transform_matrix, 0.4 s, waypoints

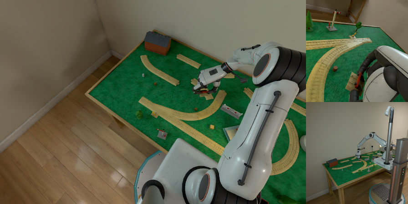R 550 196 817, -12 -9 -99, -62 78 1, 28, tips 24 32 155, 24 99 157, 9 64 89, -14 60 80, -31 59 72. Base. Head 35 63. Camera -6 194 1597, 37 26 -89, 58 -82 0
matrix: -0.772 -0.623 -0.124 0.550 -0.618 0.782 -0.086 0.196 0.150 0.010 -0.989 0.817; gripper: 0.028; thumb: 0.024 0.032 0.155; index: 0.024 0.099 0.157; middle: 0.009 0.064 0.089; ring: -0.014 0.060 0.080; little: -0.031 0.059 0.072
base: 0.000 0.000 0.000
head: 0.613 1.099

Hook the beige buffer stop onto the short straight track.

matrix: -0.962 -0.237 -0.138 0.675 -0.234 0.972 -0.038 0.123 0.143 -0.005 -0.990 0.812; gripper: 0.013; thumb: 0.025 0.042 0.152; index: 0.026 0.088 0.153; ring: -0.015 0.060 0.080; little: -0.030 0.059 0.073
